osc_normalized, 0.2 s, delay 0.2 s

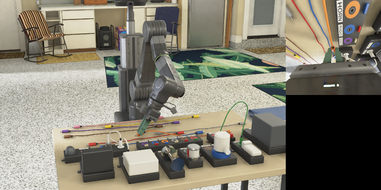R 599 -149 66, -4 -48 -88, 100 -8 0, 12. Base. Camera 2094 -544 710, -92 25 -30, 27 96 -1

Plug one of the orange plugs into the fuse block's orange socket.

[0.065, 0.100, 0.087, 0.390, -0.062, -0.085, 1.00, 0.000, 0.000, 0.000]
